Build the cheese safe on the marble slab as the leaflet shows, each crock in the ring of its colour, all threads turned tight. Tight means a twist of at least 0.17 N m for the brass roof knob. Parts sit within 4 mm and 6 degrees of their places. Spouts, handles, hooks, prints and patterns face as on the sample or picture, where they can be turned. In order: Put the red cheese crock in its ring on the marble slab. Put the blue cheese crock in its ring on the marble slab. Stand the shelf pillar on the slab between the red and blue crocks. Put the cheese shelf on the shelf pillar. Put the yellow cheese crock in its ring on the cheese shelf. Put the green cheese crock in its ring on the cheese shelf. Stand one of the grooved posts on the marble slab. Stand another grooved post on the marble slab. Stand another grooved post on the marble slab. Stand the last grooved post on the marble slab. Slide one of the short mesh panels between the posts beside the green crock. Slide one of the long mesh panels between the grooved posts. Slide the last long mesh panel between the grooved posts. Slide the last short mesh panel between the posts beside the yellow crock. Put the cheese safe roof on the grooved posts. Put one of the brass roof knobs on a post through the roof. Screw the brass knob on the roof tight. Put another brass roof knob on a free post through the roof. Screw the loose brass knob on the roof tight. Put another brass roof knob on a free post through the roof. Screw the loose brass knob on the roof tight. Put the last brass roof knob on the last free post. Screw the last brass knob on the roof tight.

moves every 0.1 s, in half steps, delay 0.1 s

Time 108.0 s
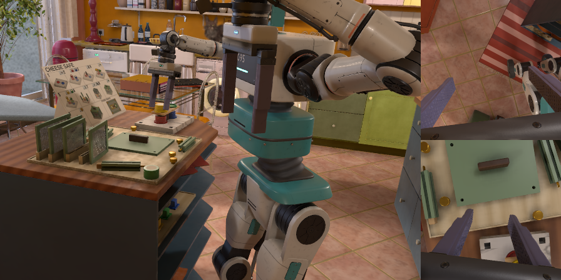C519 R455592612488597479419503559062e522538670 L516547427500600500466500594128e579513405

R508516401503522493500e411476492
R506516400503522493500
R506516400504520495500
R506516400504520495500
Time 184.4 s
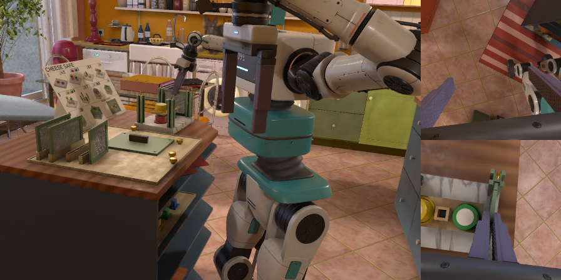C519 R464591686468594512535500594006e559536662 L516547426500600500466500594128e580513404

hold
hold
hold
R500498500
R500488500
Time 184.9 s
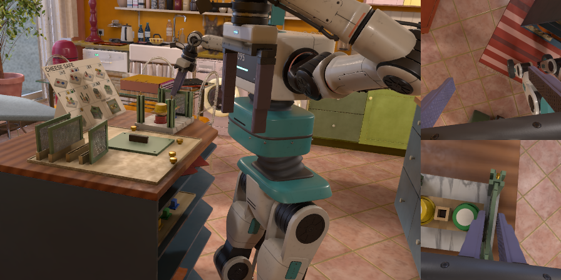C519 R464591686468594512535500594021e559536662 L516547426500600500466500594128e580513404

R501476498
R500458497
R497442495e491490505
R488442486497506497500e476488511 Le499500502
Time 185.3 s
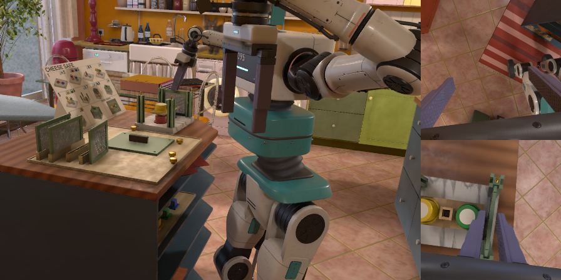C519 R464581685468594512535500594021e558534663 L516547426500600500466500594128e580513404

R475452470494512498500
R462472449491518495500
R450488431489522494503
R443500421488526493500
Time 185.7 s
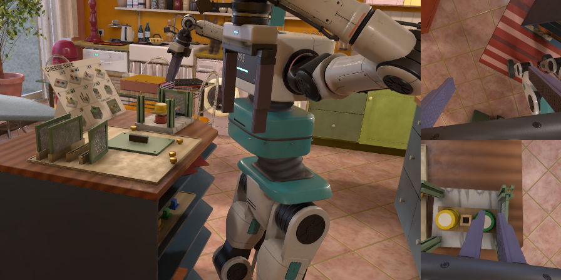C519 R456574674472596510547504588021e547530667 L516547426500600500466500594128e580513405

R440506415487528494500e417492517
R440506415485528493500e412500514
R438506417485528493500e404498507
R438506417487530494500e402500501
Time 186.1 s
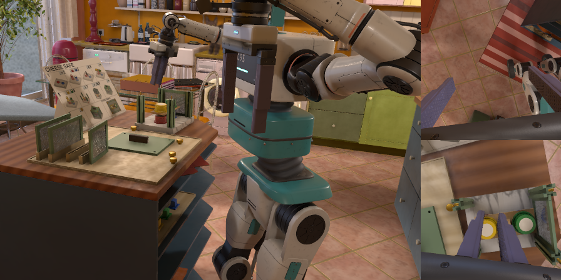C519 R442576656479598505565510575024e527528670 L516546427500600500466500594128e579513405

R438506414487530494500
R438504414487528494500
R438506414485528493500
R438506414485528493500
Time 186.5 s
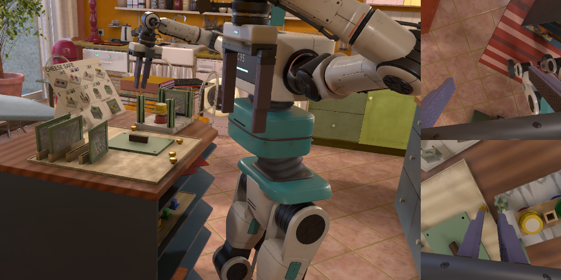C519 R428577637485599499581513558024e505529667 L516547426500600500466500594128e580513405

R438504414487528494500
R438504414487528494500
R438504414487530494500
R438506414487530494500
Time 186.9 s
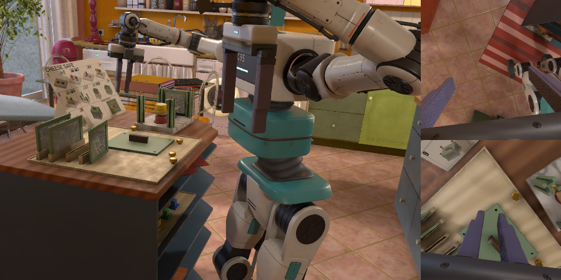C519 R415578617490599491592513537024e485532658 L516547426500600500466500594128e580513405

R437506416487528494500
R437504416485528496500e435502447
R437502413485528496500
R438502414487528494500
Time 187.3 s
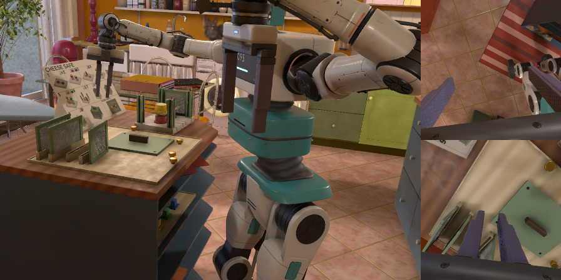C519 R402579601492598484598511517024e473533649 L516546427500600500466500594128e580513405

R437506416487528494500
R435504414487528494500
R435504414487528494500
R435504414487528497500
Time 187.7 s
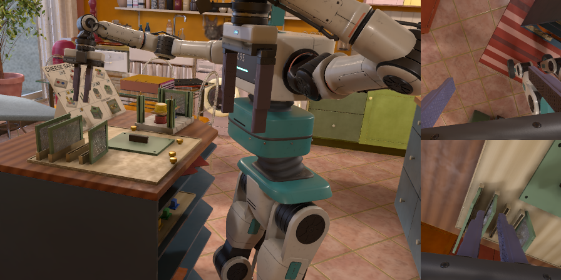C519 R386580579493596474600505492024e457533628 L516547427500600500466500594128e580513405

R437506419487528497500
R449512433490524497500
R459518449491518498500
R474518469494510501500
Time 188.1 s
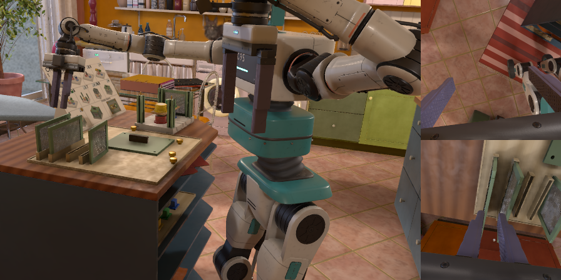C519 R375583564491594468597500474024e450533611 L516547426500600500466500594128e580513405

R488516486497504500500
R495510496500502500500
hold
hold
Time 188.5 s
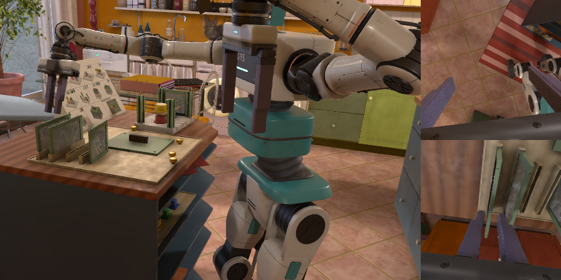C519 R373585562491594467596499472024e449533608 L516547427500600500466500594128e580513405

hold
hold
R500504503
R500510503
R499522502
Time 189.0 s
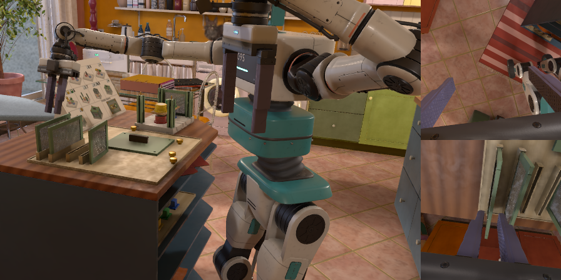C519 R373586562491594467596500472024e450534609 L516547426500600500466500594128e580513405

R499532502
R500536500
R500536500
R500526500499502502500
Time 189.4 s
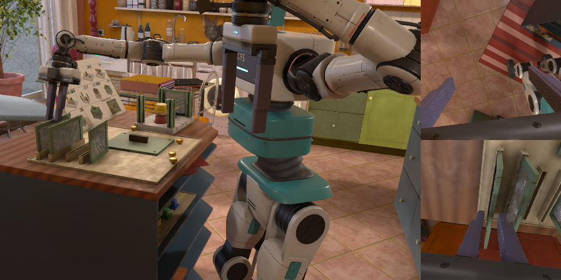C519 R373593562491594467596500472024e450537609 L516547426500600500466500594128e580513405

R500516500
R500506500
hold
hold
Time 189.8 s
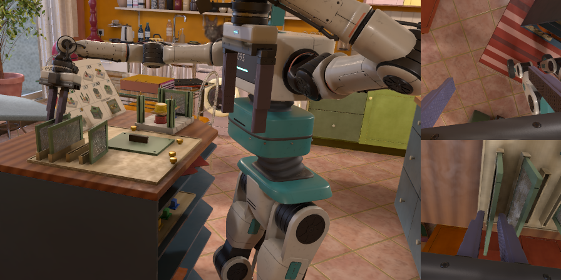C519 R373596562490594467596500471024e450539610 L516547426500600500466500594128e580513405

R500500500500500500477
hold
hold
hold
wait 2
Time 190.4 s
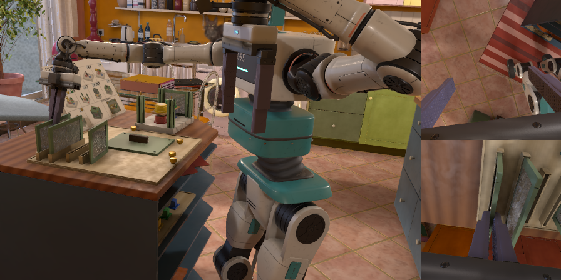C519 R373596562490594467596500471006e450539610 L516547426500600500466500594128e580513405

hold
hold
R500486500
R500468500
R500444500
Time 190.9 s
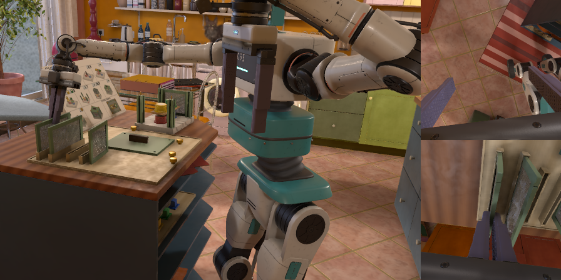C519 R373592562490594467596500471006e450537610 L516547427500600500466500594128e580513405

R500422500
R500406500
R503400503
R512410510498500499500
